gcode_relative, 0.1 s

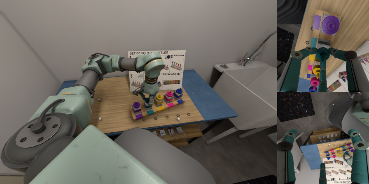R 269 -233 438, 0 0 -100, 0 100 0, 142, tips 0 -82 147, 71 41 147, -71 41 147. L 409 173 125, 0 0 -100, -12 99 0, 32, tips 0 24 146, 21 -12 146, -21 -12 146. Base. Head 32 47. Camera 92 42 559, 57 37 -73, 54 -84 0

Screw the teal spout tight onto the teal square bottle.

T2 G91 G1 X-0.2 Y-0.1 Z-0.7 A0.0 B0.0 C-7.4 S16.3
T2 M100 (index) 1.3 -1.1 1.5
T2 M100 (middle) -1.1 -0.7 1.2
